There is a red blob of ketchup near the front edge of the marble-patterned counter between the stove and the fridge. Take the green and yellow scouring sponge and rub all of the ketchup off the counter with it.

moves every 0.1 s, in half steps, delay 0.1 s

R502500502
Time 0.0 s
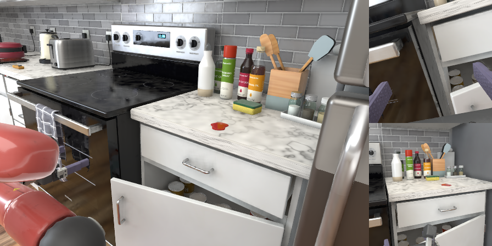C520 R419593422556507583583505444110e457582325

R500496502
R500484502e500484500
R502468500e500466500
R502454500e500456500
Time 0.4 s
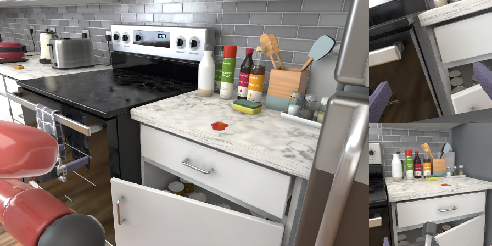C520 R419589422556507583583505444110e457578325

R502446502e500456500
R502450502e500458500
R500458502e500460500
R500464502e500460500
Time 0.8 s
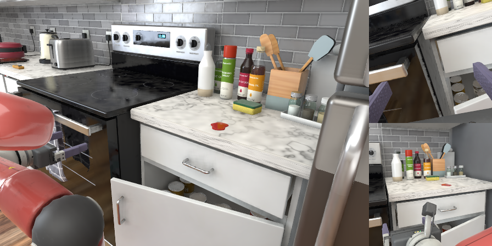C520 R419578422556507583583505444110e457569325

R502462502e500460500
R502460502e500460500
R502468500e500460500
R500484502e500468502
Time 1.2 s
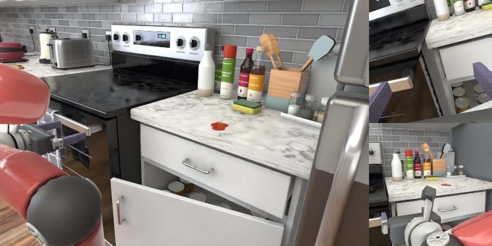C520 R419570422556507583583505444110e457562325

R500496502
hold
hold
hold
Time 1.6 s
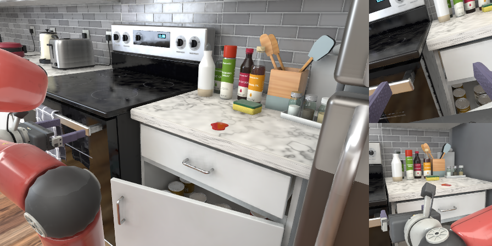C520 R418569422556507583583505444110e457558325

R525494510498500502500
R551490521495502503500
R574486530493504505500
R585484536491504507500
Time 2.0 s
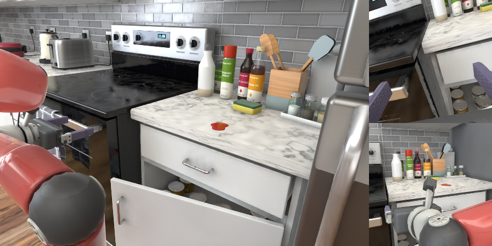C520 R426568425556510582582505443110e459560323

R591482537491504507500
R593482538491504507500
R595482538489504506500
R595482540489502506500
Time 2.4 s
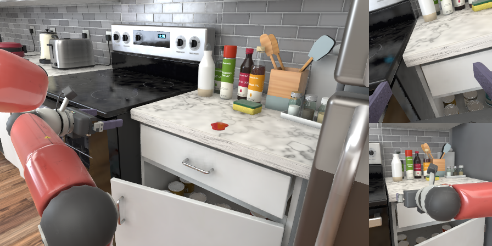C520 R448564434558520579580504440110e465563319

R595482538491502507500
R595482538491504507500
R593482539491504507500
R593484539491504507500
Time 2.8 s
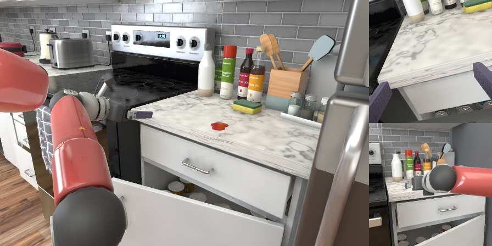C520 R469560443559529576578504438110e468563321

R593482538491504507500
R593482538491504507500e509488534
R595482540491504507500e510486538
R593482539491504507500e505486543
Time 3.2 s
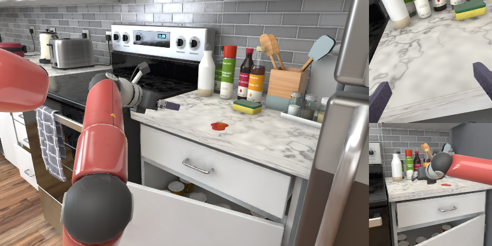C520 R490556451559538571576504435110e469560327

R591482537491504507500e502484547
R591482537491504507500e501484553
R593482538491504507500e502484559
R593486539491504507500e501486567
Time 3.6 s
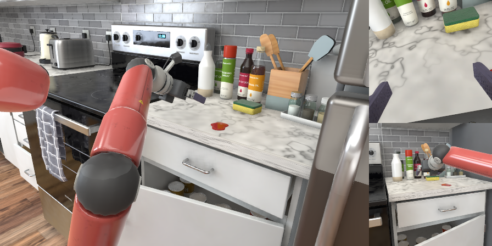C520 R511552459559546567574503433110e470557339

R593488539491504507500e503488571
R591490537491504505500e508492576
R584492532493504505500e519498572
R574494528493504505500e527506569
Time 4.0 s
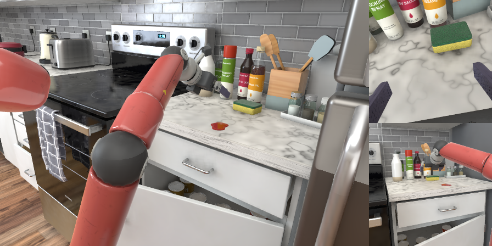C520 R529550466558553562572502431110e471555352

R574496528493504505500e545516570
R576498531493504505500e567532574
R580502531493504505500
R576504533493502503500
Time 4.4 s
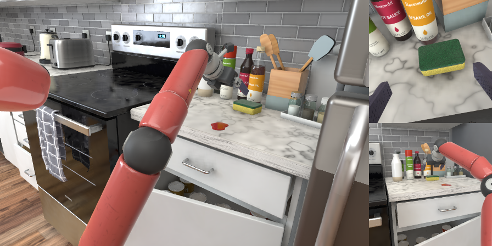C520 R546550472557559557570501429110e481559368

R568504529495502503500
R555504523498502502500
R541502519
R523498510
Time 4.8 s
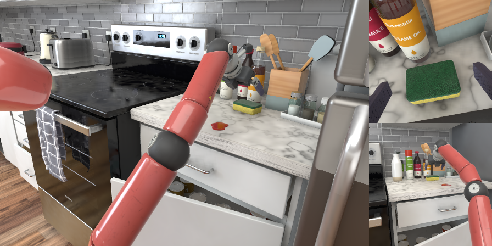C520 R561551479556562555570500428110e492570390

R506498501
hold
hold
hold
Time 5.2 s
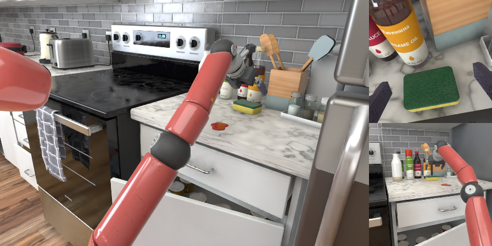C520 R562551479556562555570500428110e492570391

hold
hold
R496496497
hold
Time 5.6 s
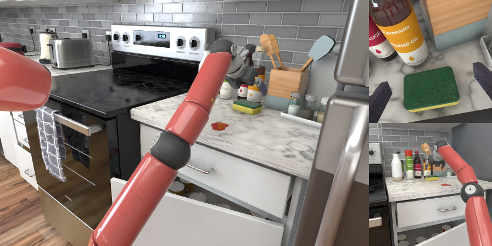C520 R562551479557562555569500428110e492570391

hold
R498500500
hold
R499512506
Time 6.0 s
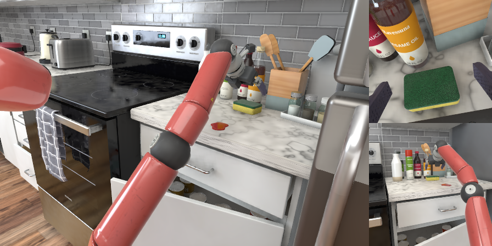C520 R562551479557562555569500428110e492570390

R499534518
R501552520
R505558517
R506552511
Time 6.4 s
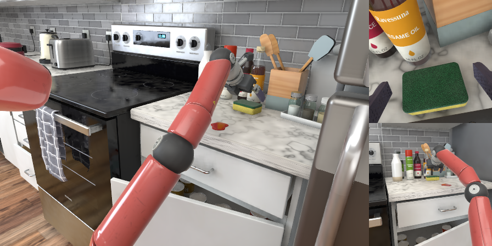C520 R562560483557562555569500428110e494570387

R505542507500500500500
R502526502
hold
hold
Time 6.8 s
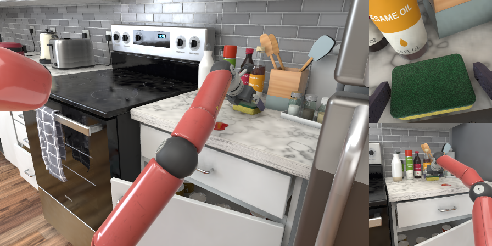C520 R564568484557562555569500428110e496570382

hold
R498500500
R498502500
R498504500
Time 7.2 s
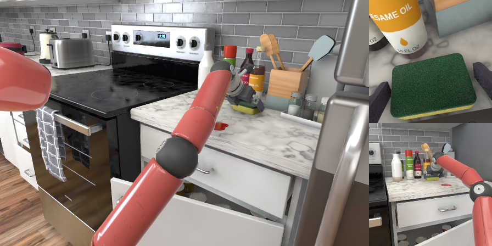C520 R564568484557562555569500428110e496570382

R498502500
hold
hold
R498500498500500500465
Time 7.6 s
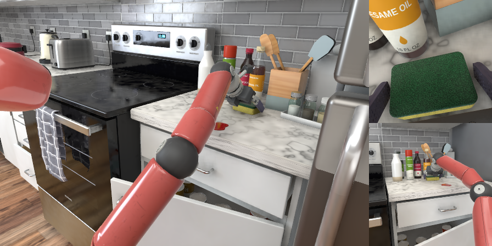C520 R564569484557562555569500428110e497570381

hold
hold
R498498500
hold
